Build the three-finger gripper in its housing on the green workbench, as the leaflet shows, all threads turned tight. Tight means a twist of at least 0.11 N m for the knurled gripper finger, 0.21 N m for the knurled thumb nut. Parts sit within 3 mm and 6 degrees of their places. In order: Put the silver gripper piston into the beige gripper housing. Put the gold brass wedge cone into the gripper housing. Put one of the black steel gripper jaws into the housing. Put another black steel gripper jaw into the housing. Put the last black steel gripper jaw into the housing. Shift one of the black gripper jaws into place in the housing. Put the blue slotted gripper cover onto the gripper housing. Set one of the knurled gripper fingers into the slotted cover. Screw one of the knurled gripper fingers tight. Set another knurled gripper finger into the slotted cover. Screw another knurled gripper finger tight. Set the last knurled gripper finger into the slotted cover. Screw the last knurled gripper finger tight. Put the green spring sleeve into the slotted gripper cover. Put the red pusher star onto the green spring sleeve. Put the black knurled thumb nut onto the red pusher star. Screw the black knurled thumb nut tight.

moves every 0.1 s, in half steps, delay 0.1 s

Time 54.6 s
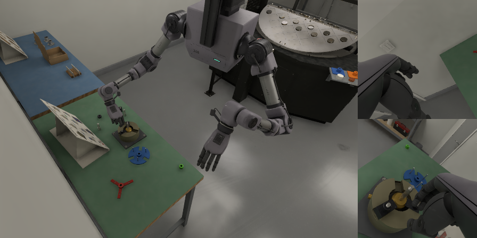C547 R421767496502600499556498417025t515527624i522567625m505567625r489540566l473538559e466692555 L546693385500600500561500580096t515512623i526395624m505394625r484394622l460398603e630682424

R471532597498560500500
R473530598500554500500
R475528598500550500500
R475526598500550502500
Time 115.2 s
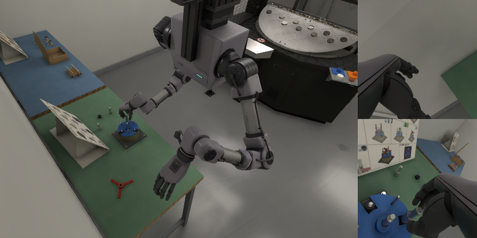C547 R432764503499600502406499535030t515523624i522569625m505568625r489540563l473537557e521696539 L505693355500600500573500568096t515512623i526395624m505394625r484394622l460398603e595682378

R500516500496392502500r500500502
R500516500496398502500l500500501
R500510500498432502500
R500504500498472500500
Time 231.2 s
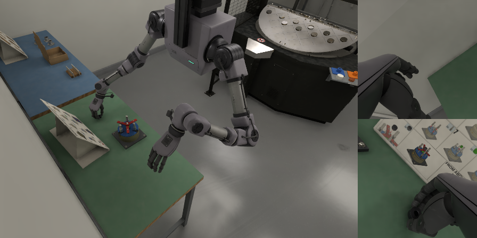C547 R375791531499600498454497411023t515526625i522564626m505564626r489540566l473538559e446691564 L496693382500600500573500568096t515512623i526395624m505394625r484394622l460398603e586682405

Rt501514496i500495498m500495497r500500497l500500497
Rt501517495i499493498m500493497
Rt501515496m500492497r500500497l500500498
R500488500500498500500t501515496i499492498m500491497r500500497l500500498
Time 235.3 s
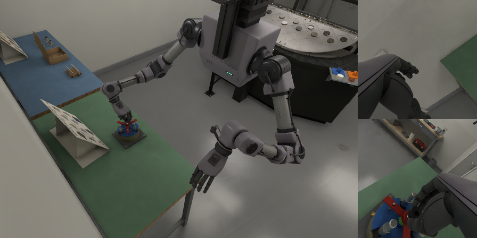C547 R435756493503600498579497439021t515528624i522564625m505564626r488543556l472540551e483689536 L540693362500600500574500568096t515512623i526395624m505394625r484394622l460398603e630682385

hold
hold
hold
hold
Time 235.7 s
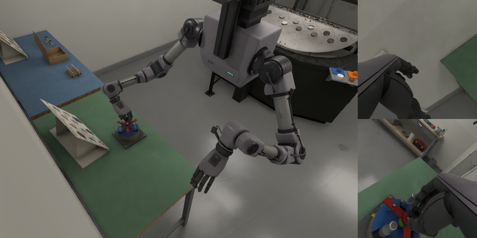C547 R435756493502600499579497439021t515528624i522564625m505564626r488543556l472540551e483689536 L540693362500600500574500567096t515512623i526395624m505394625r484394622l460398603e630682385

hold
R501504494
R501510490500500502500
R501516492
R500518498500504500500
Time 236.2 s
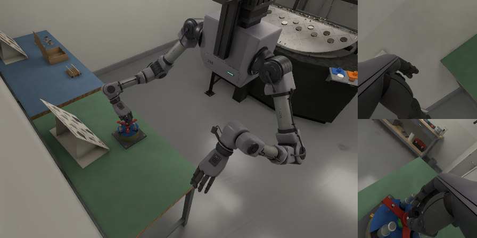C547 R435757492502600498579497439021t515528624i522564625m505564626r488543556l472540551e484689535 L540693362500600500574500567096t515512623i526395624m505394625r484394622l460398603e630682385

R498510500500520500500
R500504498500540500500t500513497
R502502498502570500500t500515496i500495499m500493497
R500502498500598500500t500516496
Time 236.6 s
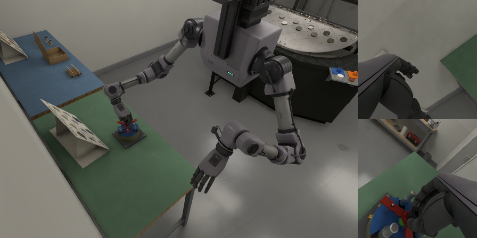C547 R435759492502600499570498428021t515527625i522563625m505564626r488543556l472540551e485690538 L540693362500600500574500567096t515512623i526395624m505394625r484394622l460398603e630682385

R500502498500608502500t501517495i500494498m500492497
R500502498500612502500
R500502498498612502500t501515495
R500502498498612502500t501515496i500494499
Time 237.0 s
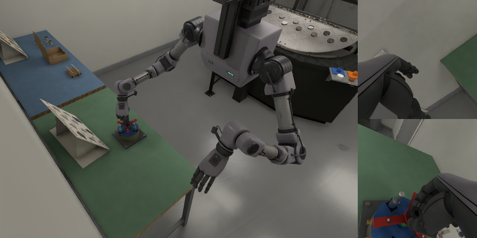C547 R435759492501600500501500400020t515528624i522563625m505564625r488543556l472540551e498690557 L540693362500600500574500567096t515512623i526395624m505394625r484394622l460398603e630682385

R500502498500610502500
R500502500500612502500
R500502500500612502500
R500502500502612502500
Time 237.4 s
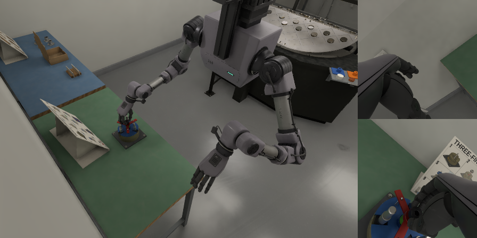C547 R435759491500600499428499431020t515528624i522563625m505564626r488543556l472540551e517696555 L540693362500600500574500567096t515512623i526395624m505394625r484394622l460398603e630682385

R500502500504610502500
R500504502504610502500
R500504502502614500500
R500502502502612500500
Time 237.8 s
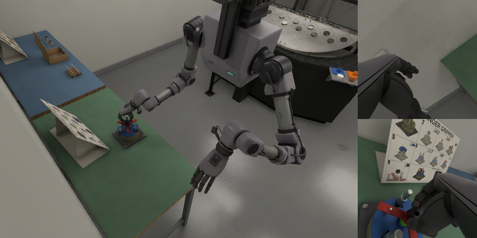C547 R434759491499600500400499506020t515528624i522563625m505564626r488543556l472540551e527703536 L540693362500600500574500567096t515512623i526395624m505394625r484394622l460398603e630682385

R500502502504610498500
R502502502504612498500
R502502504502610498500
R504502504502612498500
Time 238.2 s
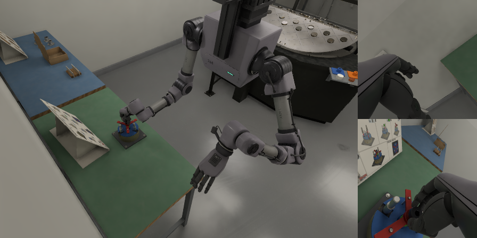C547 R434759491499600501436499577020t515528624i522563625m505564626r488543556l472540551e520704515 L540693362500600500574500567096t515512623i526395624m505394625r484394622l460398603e630682385

R504502502502610498500
R504502502502602498500
R504502502502564498500
hold
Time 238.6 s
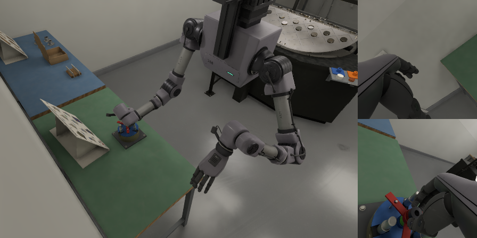C547 R434759492500600502511498599020t515528624i522563625m505564626r488543556l472540551e502698503 L540693362500600500574500567096t515512623i526395624m505394625r484394622l460398603e630682385

R504502500500504498500t502514497m500493498
Rt502515496
Rt501516495m500493497
Rt500513497i500495499m500494498
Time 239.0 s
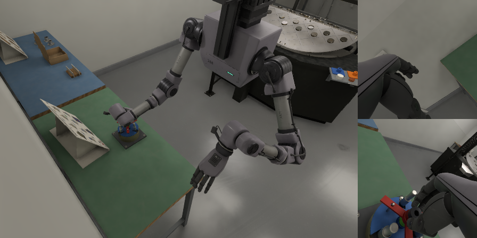C547 R434759492501600502522498597021t516528625i522563625m505564626r488543556l472540551e499696502 L540693362500600500574500567096t515512623i526395624m505394625r484394622l460398603e630682385

Rt500504499i500498499m500498499
R504502500500496500500t500499500i500501500m500501500
R502502500500490500500
R502502500498478500500t499500500i500501500m500501500
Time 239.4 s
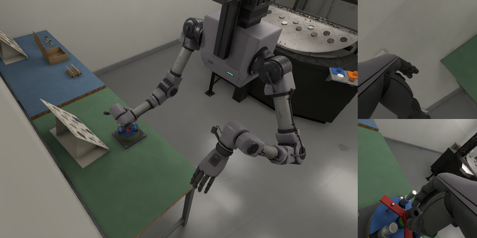C547 R434759492501600502521497598023t517526625i522564625m505565626r488543556l472540551e499697502 L540693362500600500574500567096t515512623i526395624m505394625r484394622l460398603e630682385

R500502498498442500500t499500500i500501500m500502500
R500502498500406502500t500498500i500503500m500503500
R502502498500390502500t500497500m500503500
R502500500500386502500
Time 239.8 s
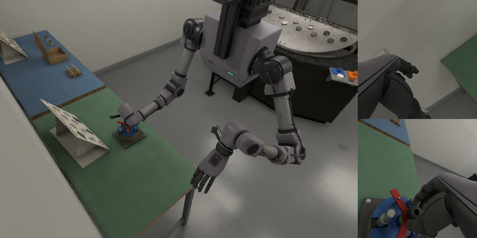C547 R435760492501600502472498596027t516525625i522567626m505567626r488543556l472540551e509701506 L540693362500600500574500567096t515512623i526395624m505394625r484394622l460398603e630682385

R500498500500382502500t500499500i500501500m500502500r500499501l500500501
R500498500500382504500t500501500r500499503l500499502
R500496500498384504500r500499505l501498505
R502496500498384502500t499502500m500499500r500499505l501498506
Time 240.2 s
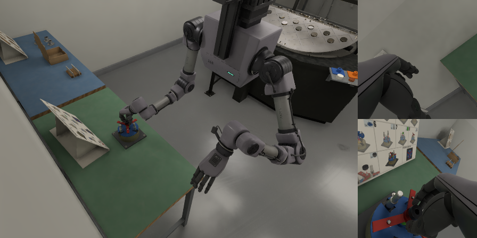C547 R435760491499600502409499541030t516523625i522569626m505569626r488542558l472540553e525704523 L540693362500600500574500567096t515512623i526395624m505394625r484394622l460398603e630682385

R500496500498386502500r500499505
R500496500498384502500r500499504l500499503
R500496500496388502500r500499504
R498496500496390502500
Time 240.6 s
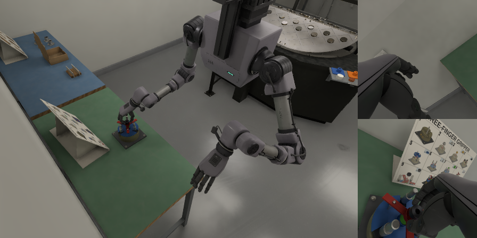C547 R435760492499600501409499459029t515525625i522569626m505569626r489541564l473538558e526701544 L540693362500600500574500567096t515512623i526395624m505394625r484394622l460398603e630682385

R498496502496392500500
R498494500498390500500
R498492500498390500500
R500494500496388498500
